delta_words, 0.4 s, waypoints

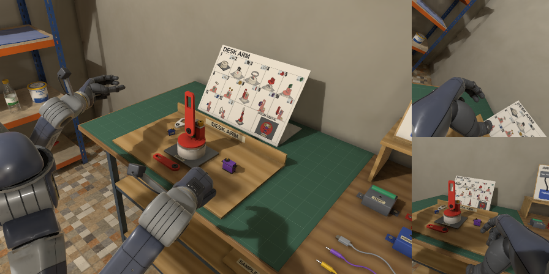R -34 512 554, -21 79 57, 66 -32 68, 48, tips 15 4 124, 15 90 125, 6 44 74, -10 40 66, -21 39 59. L -281 418 952, 85 6 52, 52 -1 -85, 46, tips 15 -16 124, 24 -77 125, 6 -77 125, -10 -40 66, -21 -40 59. Base. Camera 657, 2 55 84, 100 -3 0

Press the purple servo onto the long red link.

R left 1 up 1 tipaway 0 open 3t500497501i502505500m500502510r500500500l500500499 L left 1 close 1t500500500m500500500r500500499l500500500 B500500500
